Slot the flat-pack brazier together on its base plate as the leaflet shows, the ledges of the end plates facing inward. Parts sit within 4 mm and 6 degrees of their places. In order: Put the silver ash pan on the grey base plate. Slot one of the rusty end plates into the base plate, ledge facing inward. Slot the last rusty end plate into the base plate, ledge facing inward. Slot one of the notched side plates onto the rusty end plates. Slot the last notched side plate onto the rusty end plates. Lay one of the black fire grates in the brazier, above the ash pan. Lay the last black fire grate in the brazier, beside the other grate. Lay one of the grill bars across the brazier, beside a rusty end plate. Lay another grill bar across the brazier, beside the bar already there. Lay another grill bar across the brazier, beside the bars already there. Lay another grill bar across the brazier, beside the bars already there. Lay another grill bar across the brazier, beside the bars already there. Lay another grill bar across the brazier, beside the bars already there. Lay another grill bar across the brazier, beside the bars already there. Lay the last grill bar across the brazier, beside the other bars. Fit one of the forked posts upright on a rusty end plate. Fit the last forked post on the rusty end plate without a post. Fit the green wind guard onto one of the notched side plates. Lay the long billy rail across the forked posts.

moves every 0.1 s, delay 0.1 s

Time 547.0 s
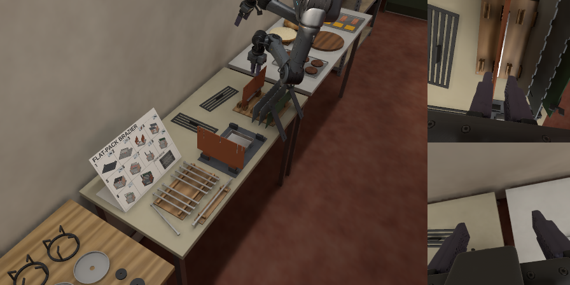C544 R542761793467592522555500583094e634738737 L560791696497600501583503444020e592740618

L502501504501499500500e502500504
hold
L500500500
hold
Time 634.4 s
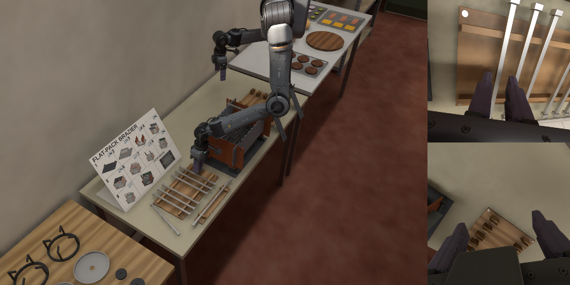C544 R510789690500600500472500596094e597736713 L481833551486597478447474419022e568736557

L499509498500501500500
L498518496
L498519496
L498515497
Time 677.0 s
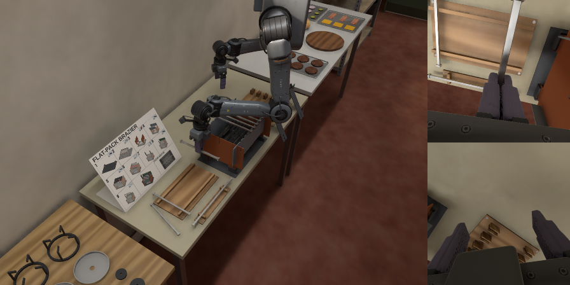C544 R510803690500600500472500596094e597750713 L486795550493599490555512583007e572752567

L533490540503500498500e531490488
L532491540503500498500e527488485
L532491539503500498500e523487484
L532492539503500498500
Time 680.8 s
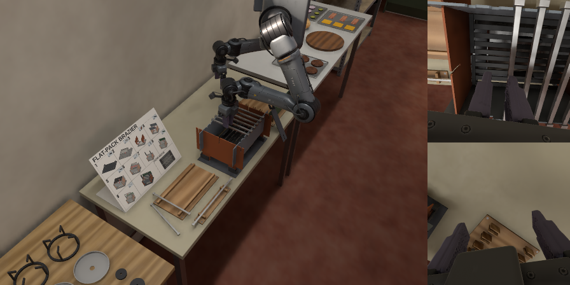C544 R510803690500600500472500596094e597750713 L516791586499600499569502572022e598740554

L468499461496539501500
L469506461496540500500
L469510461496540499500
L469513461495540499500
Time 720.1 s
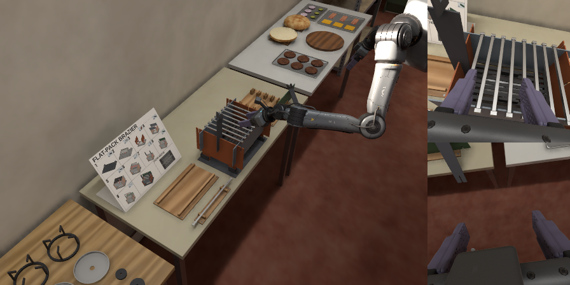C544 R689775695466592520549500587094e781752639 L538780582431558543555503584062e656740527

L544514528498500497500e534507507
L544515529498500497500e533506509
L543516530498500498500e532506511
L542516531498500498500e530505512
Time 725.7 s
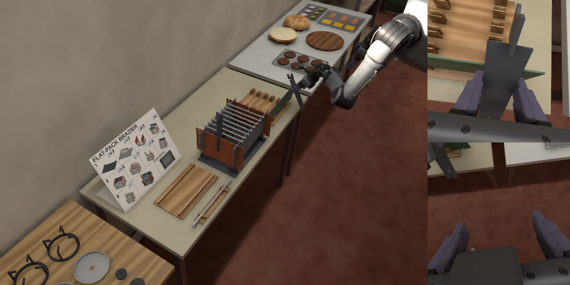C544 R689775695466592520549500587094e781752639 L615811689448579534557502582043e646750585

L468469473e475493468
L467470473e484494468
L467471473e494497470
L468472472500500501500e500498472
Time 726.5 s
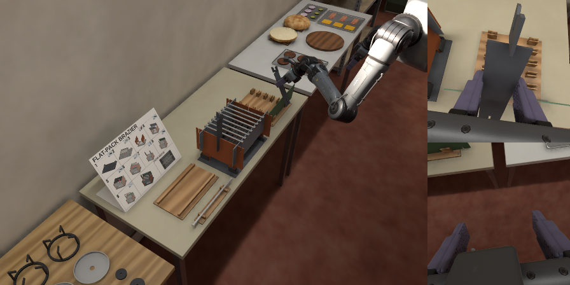C544 R689775695466592520549500587094e781752639 L586785664445576536557502582043e638747557

L464470473508500511500
L465471472508500511500
L464471472508499511500
L464473472508499510500e499486472
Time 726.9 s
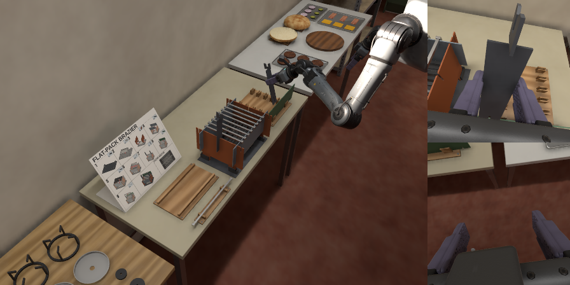C544 R689775695466592520549500587094e781752639 L570772652434561543556502583043e636742543

L464474471508500510500e500486473
L463477469508500511500e498485474
L463481470507500511500e498485478
L471494476505500508500
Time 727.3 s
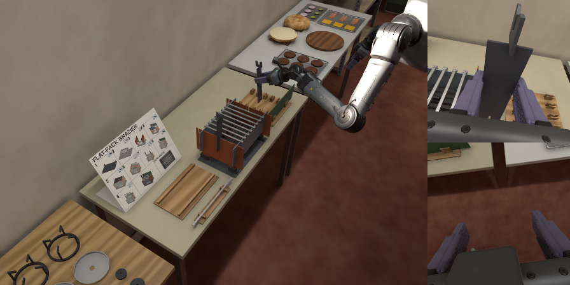C544 R689775695466592519549500587094e781752639 L554760639425544550555500583043e635735531

L481506484503499505500
L491507492502499502500
hold
hold
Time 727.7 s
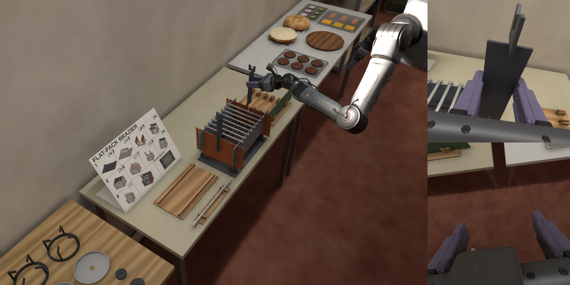C544 R689775695466592520549500587094e782752639 L545760631422534552555500583043e635732527

hold
L500504500501500500500
L500508500502501499500
L500509500
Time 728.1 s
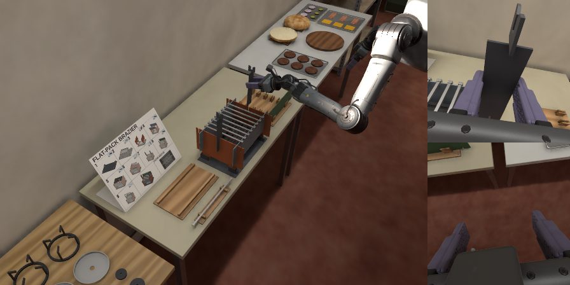C544 R689775695466592520549500587094e782752639 L545762631422534552555499583043e636733527

L500509499501500500500
L500510500
L500512500
L500517500
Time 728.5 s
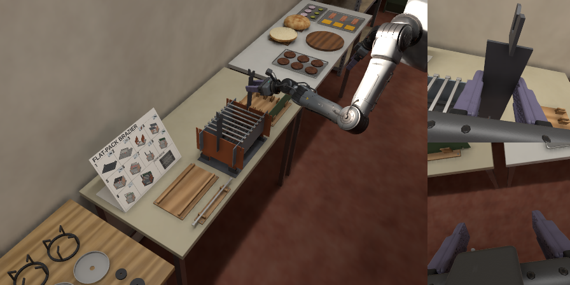C544 R689775695466592520549500587094e782752639 L545766631422534553556497583043e637734528

L500523500
L500527500
L500528500
L501527500
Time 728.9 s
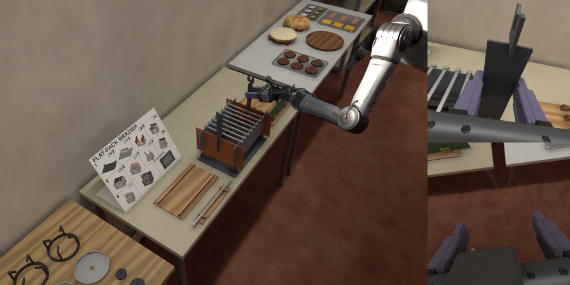C544 R689775695466592520549500587094e782752639 L544777631422534553555498583043e638736530

L500522500
L500512500
hold
hold
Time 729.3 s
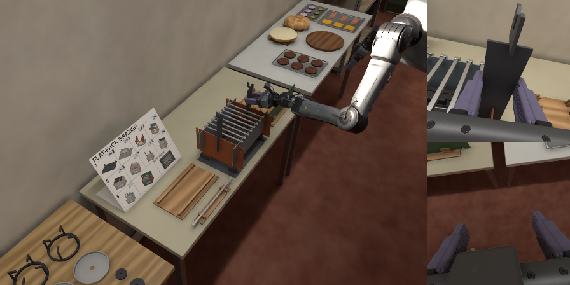C544 R689775695466592520549500587094e782752639 L545785631422534553556498583043e639739534

hold
L500501500500500499519
hold
L501501500
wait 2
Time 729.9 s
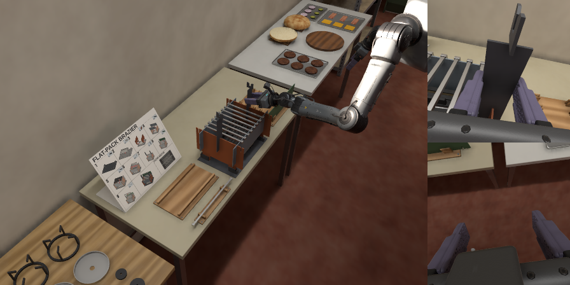C544 R689775695466592520549500587094e782752639 L544785631422534553556497583046e639739534

hold
hold
hold
hold
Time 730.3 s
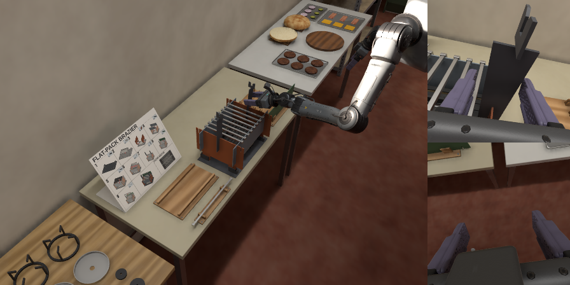C544 R689775695466592520549500587094e782752639 L545785631422534553556497583062e639739534

hold
L499500500
hold
hold
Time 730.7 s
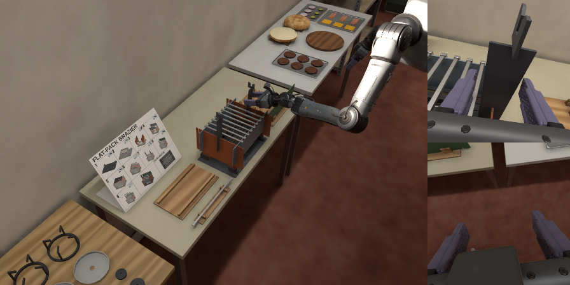C544 R689775695466592520549500587094e782752639 L545785631422534553556497583062e639739534

hold
L507491495e506498492
L516484493501499498500
L527488501504496489500
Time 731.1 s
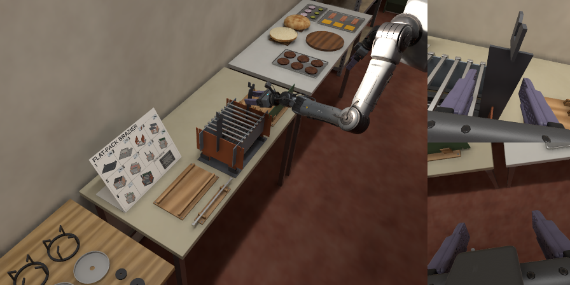C544 R689775695466592520549500587094e782752639 L547782630422534553555497583062e640738532

L535494515508492479500
L536503527510487472500
L533511532510484470500e519525536
L530515535510482470500e520527548
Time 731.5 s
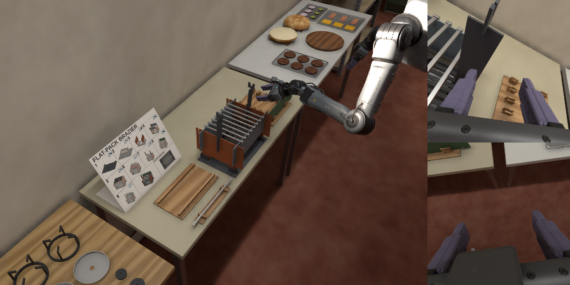C544 R689775694466592520549500587094e782752639 L561781637430554547536470588062e646741533

L530518535509480470500e520524555
L529519535507478470500e516519560
L528519536505476471500e510513561
L527518536503474473500e502506558
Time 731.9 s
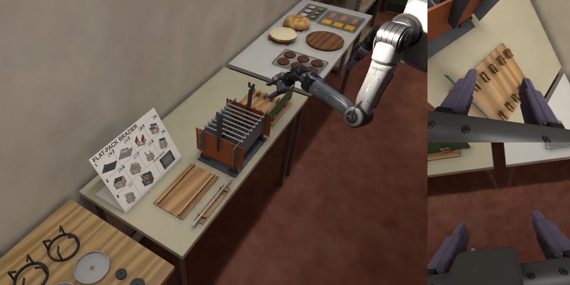C544 R689775695466592520549500587094e782752639 L574789653447578535488453587062e655752557

L528518535502473474500
L528518535500472476500
L528518535498471477500
L527517534496470478500
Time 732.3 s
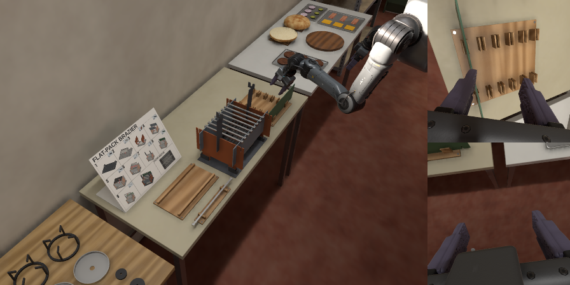C544 R689775695466592520549500587094e782752639 L587798669470593519437466569062e654752582

L527517534495470480500
L525515533495475485500
L521513528495482489500
L513508515497491494500
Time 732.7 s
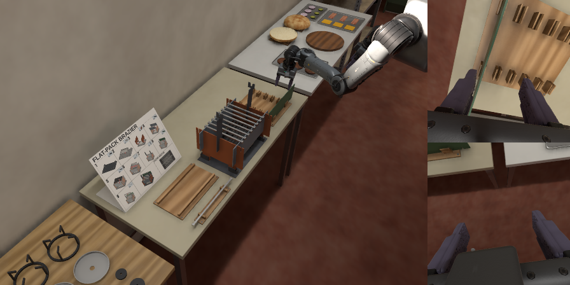C544 R689775695466592520549500587094e782752639 L599805684492600504408491538062e651745606

L504502504
L500501499500500500500
L499500500
B500501499
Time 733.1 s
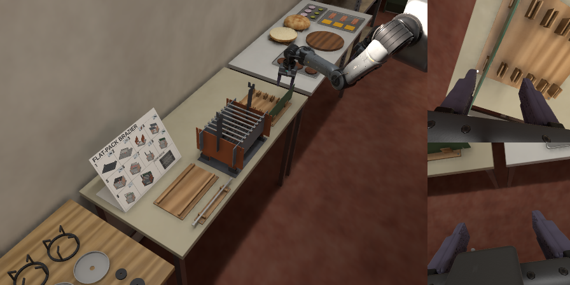C544 R689775694466592520549500587094e782752639 L601806686495600502406495533062e651742612

B497507494
B492519484
B487533474
B483544465
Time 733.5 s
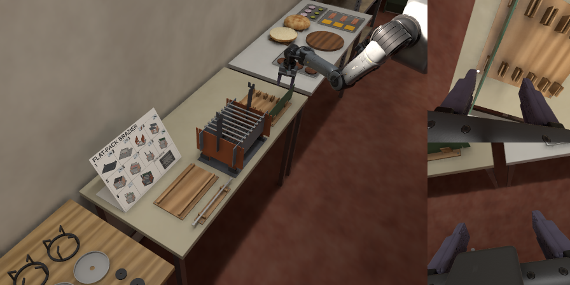C544 R689775691467592521552500585094e780752634 L601806686495600502407495537062e649742610

B480550459
B479553457
B480552458
B482546462
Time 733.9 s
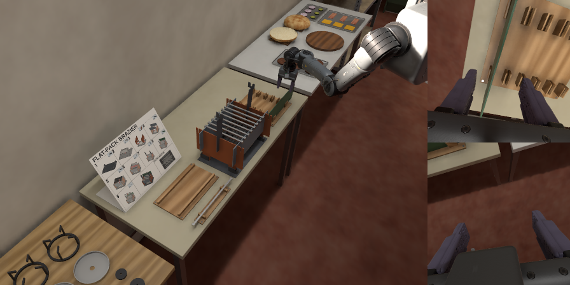C544 R688775673469592525563500578094e772752607 L600806679495600502412495548062e639742599

B485537469
B490525479
B495512490
hold
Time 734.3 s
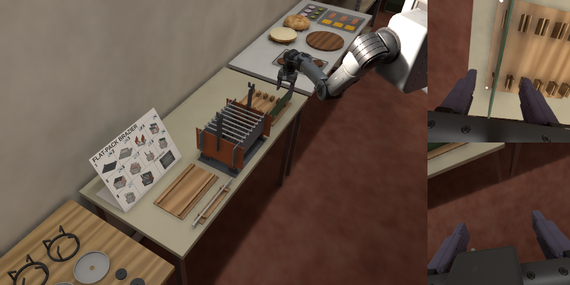C544 R686776661472592527569500572094e763752586 L599806675496600503417495555062e630742591

hold
hold
hold
hold
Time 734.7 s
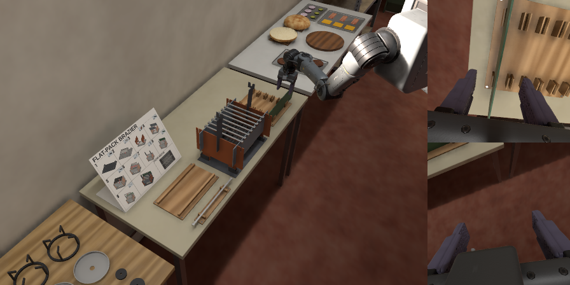C544 R687775662472592527569500572094e763752586 L599806675496600503417495555062e630742591

hold
L499504499500500500460
L499508499500500500460
L500509499500500500460
L499509499500500500465
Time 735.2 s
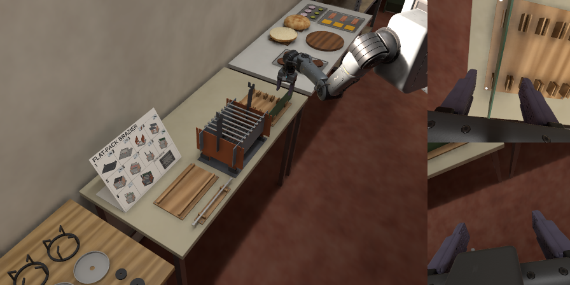C544 R687775662472592527569500572094e763752586 L599808675496600503417495555055e630742591

L498509499
L499509499
L499508499
L499509499
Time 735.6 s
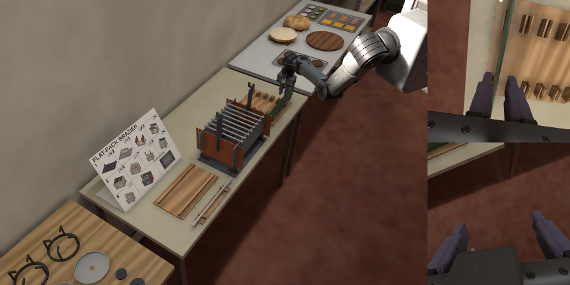C544 R686775662472592527569500572094e763752586 L598812675496600503417495555020e631742591

L499510499
L499511500
L499519500
L498527501
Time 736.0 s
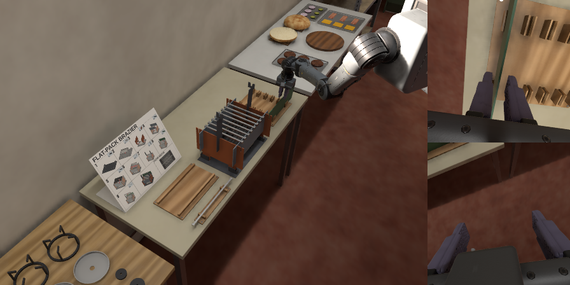C544 R687775662472592527569500572094e763752586 L598817674496600503417495555020e631741592

L498528501
L499524501
L500513501
L500504500
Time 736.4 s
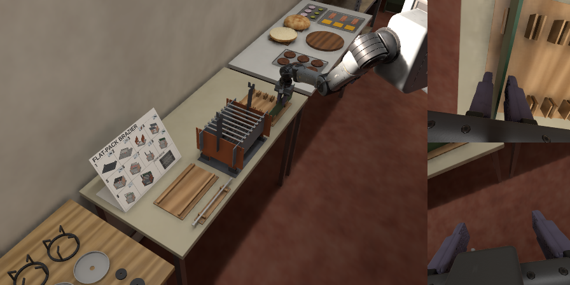C544 R687775662472592527569500572094e763752586 L597828674496600503417495555020e630738597

L500500500
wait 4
L501500500
hold
hold
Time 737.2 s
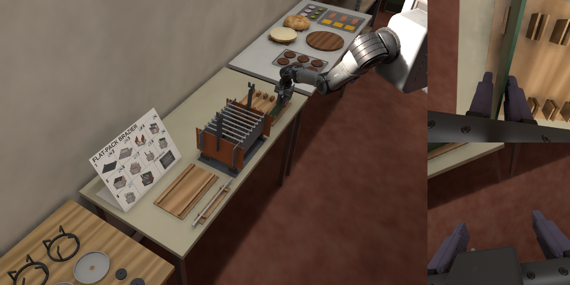C544 R687775662472592527569500572094e763752586 L597829675496600503417495555020e630738597

hold
L500500500500500500480
hold
hold
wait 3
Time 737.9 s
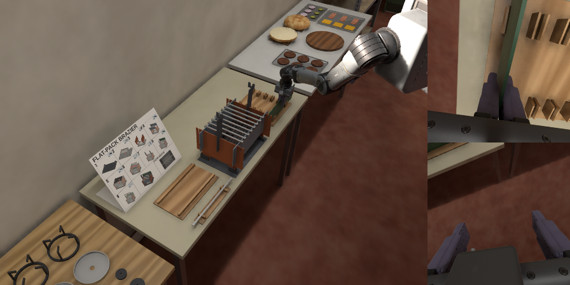C544 R686775662472592527569500572094e763752586 L597829675496600503417495555007e630738597

hold
L501500500500500500500
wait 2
L501487499
L501473499
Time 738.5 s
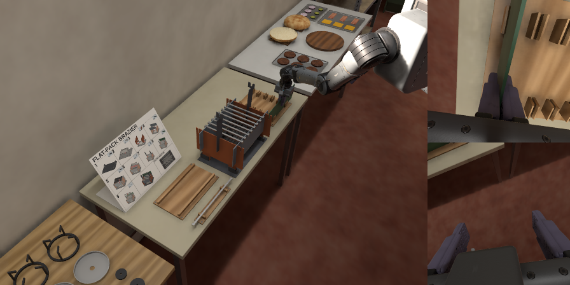C544 R686775662472592527569500572094e763752586 L597829675495600503417494555007e630738597

L501454500
L500448501
L496444503
L491444503
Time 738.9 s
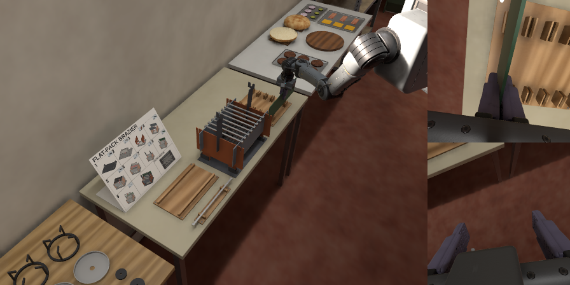C544 R687775662472592527569500572094e763752585 L598814674496600503417495555007e630742591

L486446504
L482444505500500499500
L474448506
L466454508
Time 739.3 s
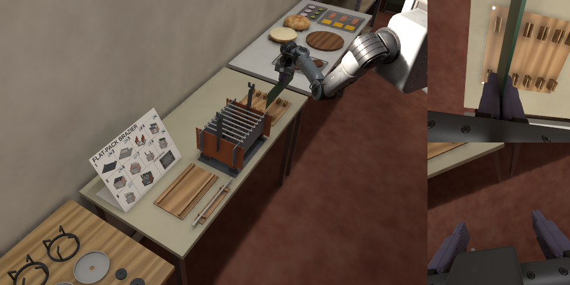C544 R687775662472592527569500572094e763752585 L593791674496600502417496555007e623741590

L459463508
L455471509
L451480509500500500500
L449487510
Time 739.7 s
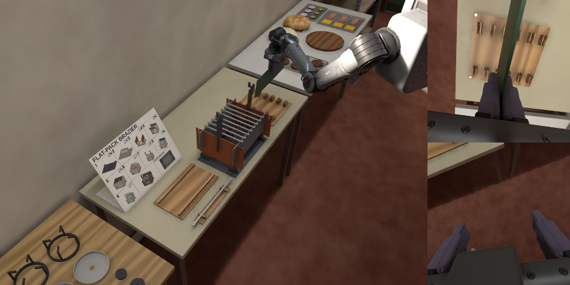C544 R687775662472592527569500572094e763752585 L576776678497600502417496555007e613734596

L448492508
L448495505500499500500e478464521
L447496500
L447495495500500500500
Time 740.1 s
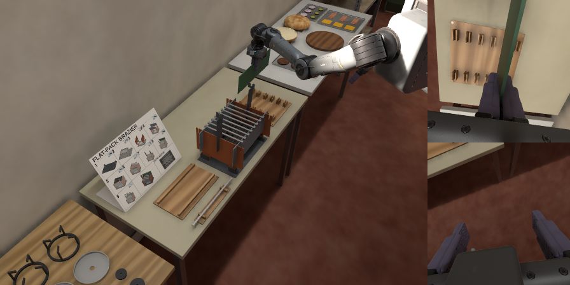C544 R687775662472592527569500572094e763752586 L553774681498600501417497555007e604720606

L449496485
L452495478
L457496471
L461496465500500500500
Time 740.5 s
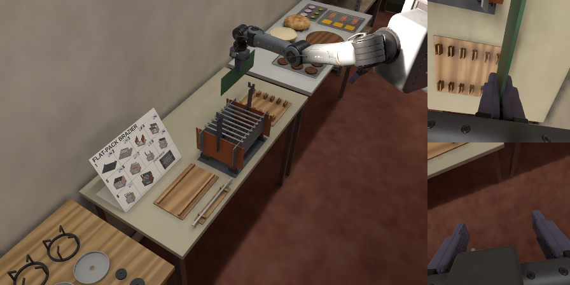C544 R687775662472592527569500572094e763752585 L531773675498600501417498556007e592706608

L467497459
L472497456499499500500
L478498454
L480498452
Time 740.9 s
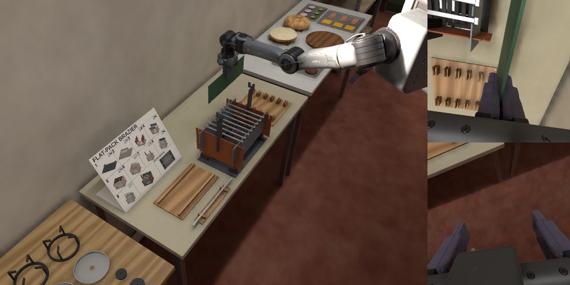C544 R687775662472592527569500572094e763752585 L517773657499600501417499556007e585712598

L481498451500500499500
L482499452
L482501452
L483504453
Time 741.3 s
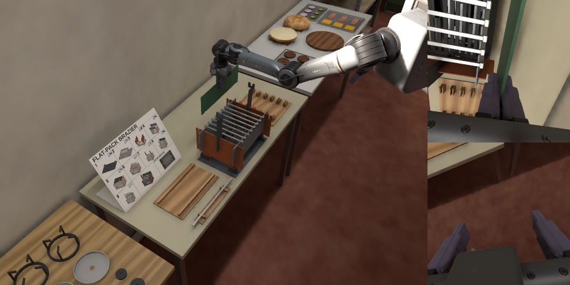C544 R687775662472592527569500572094e763752585 L508773635500600501417499556007e584722585

L485507463499500500500
L490509476
L495506488
hold
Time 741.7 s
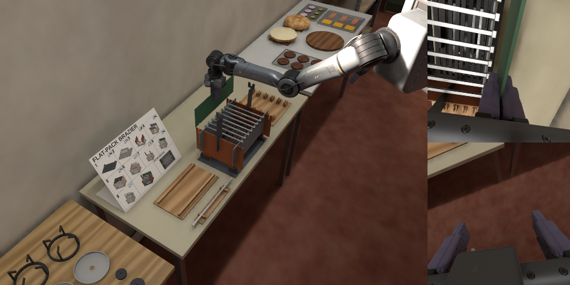C544 R687775662472592527569500572094e763752585 L502778619500600500417500556007e583726577

hold
hold
hold
hold
hold
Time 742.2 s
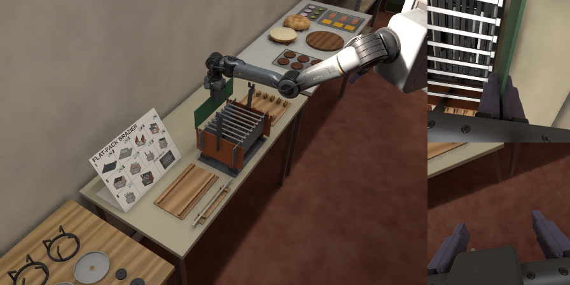C544 R687775662472592527569500572094e763752586 L502778618500600500417500556007e583726577

L498496501
hold
hold
hold
L499501500
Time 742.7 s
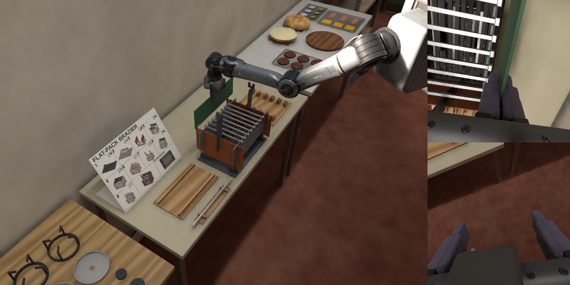C544 R687775662472592527569500572094e763752586 L502778618500600500417500556007e582726577

L499505500
L499507500
L499507501500499501500
L499507501
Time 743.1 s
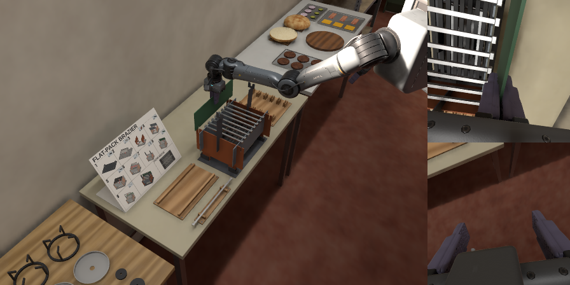C544 R687775662472592527569500572094e763752586 L502782618500600500417500555007e583726577

L499508500
L499513500
L499518500
L500520500
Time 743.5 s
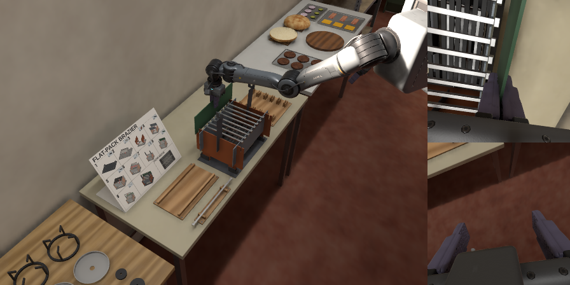C544 R687775662472592527569500572094e763752586 L502788618499600500416499555007e583726577

L499517500e497495506
L499508500
L499499501
hold
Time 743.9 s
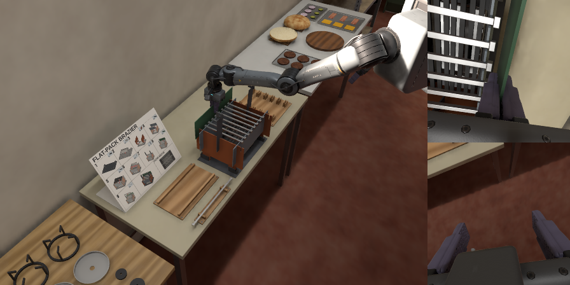C544 R687775662472592527569500572094e763752586 L502795618499600500416499555007e582724579

hold
hold
L499500500499500500513
hold
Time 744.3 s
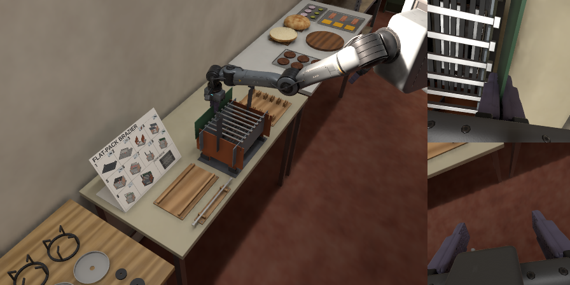C544 R687775662472592527569500572094e763752586 L502795618499600500416500555007e582724579

L500500500500500500500
hold
hold
hold
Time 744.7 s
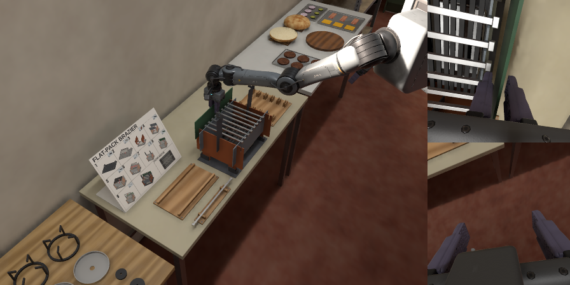C544 R687775662472592527569500572094e763752586 L502795618500600500416500555020e582724579

hold
hold
hold
L500501500
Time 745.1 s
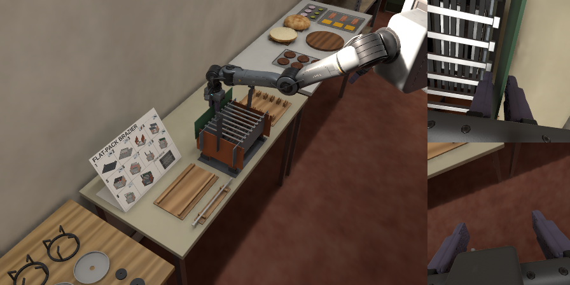C544 R687775662472592527569500572094e763752586 L502795618500600500416500555020e582724579

L501501500
hold
hold
hold
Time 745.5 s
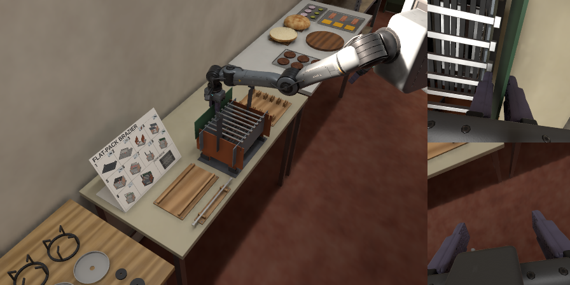C544 R687775662472592527569500572094e763752586 L502795618500600500416500555020e582724579

L499487500
L501473499
L507466492
L516469483499500501500
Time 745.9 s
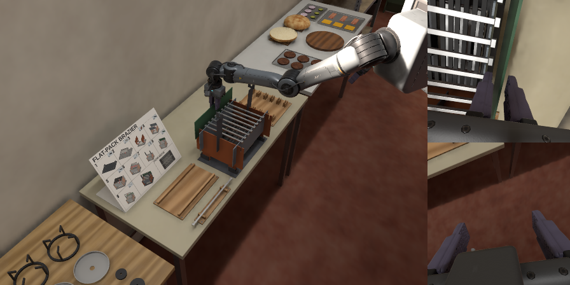C544 R686775662472592527569500572094e763752586 L502787617499600500417499555020e583726578

L526482473499499503500
L534497464499499505500
L538506460499499506500
L537508460499499506500
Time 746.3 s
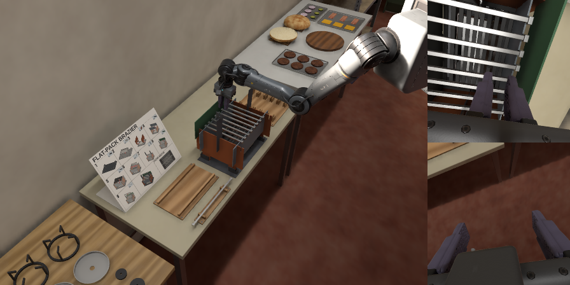C544 R687775662472592527569500572094e763752586 L515781604493600499416494554020e595740566

L536508460498499506500
L535509459498499506500
L533510458499498507500
L530510456499498507500
